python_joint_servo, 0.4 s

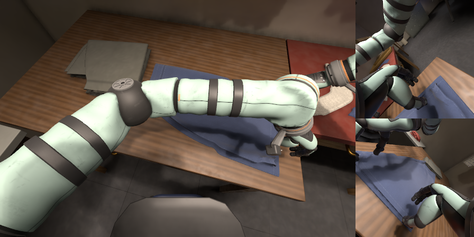R joints 31 67 1 102 132 -103 -19, 484 -340 822, 0 0 -100, 25 97 0, 40, tips 13 13 104, 18 65 106, 3 66 105. L joints 97 -4 -66 78 96 -72 13, 328 -284 821, 0 0 -100, 25 97 0, 40, tips 13 -13 104, 18 -65 106, 3 -66 106. Torso joints 129. Base. Head 0 46. Camera 217 -3 1213, 46 0 -89, 0 -100 0
right.servo_j([0.538, 1.177, 0.015, 1.788, 2.303, -1.802, -0.333])
right.gripper.move(0.040)
right.move_thumb(0.013, 0.013, 0.104)
right.move_index(0.018, 0.065, 0.106)
right.move_middle(0.003, 0.066, 0.105)
left.servo_j([1.689, -0.070, -1.154, 1.368, 1.684, -1.259, 0.235])
left.gripper.move(0.040)
left.move_thumb(0.013, -0.013, 0.104)
left.move_index(0.018, -0.065, 0.106)
left.move_middle(0.003, -0.066, 0.106)
torso.move(0.129)
base.move(0.000, 0.000, 0.000)
head.move(0.000, 0.799)

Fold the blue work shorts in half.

right.servo_j([0.561, 1.127, 0.000, 1.721, 2.282, -1.802, -0.385])
right.gripper.move(0.042)
right.move_thumb(0.013, 0.012, 0.104)
right.move_index(0.018, 0.066, 0.106)
left.servo_j([1.741, -0.082, -1.222, 1.303, 1.728, -1.198, 0.195])
left.gripper.move(0.041)
left.move_index(0.018, -0.066, 0.106)
left.move_middle(0.003, -0.065, 0.106)
head.move(-0.001, 0.796)
